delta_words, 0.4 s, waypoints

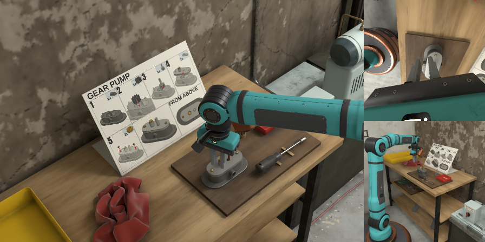R 38 1040 918, 0 100 0, -87 0 50, 20. Camera 1190, -5 69 73, 100 7 0

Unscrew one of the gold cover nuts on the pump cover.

R left 18 down 29 away 42 cw 48
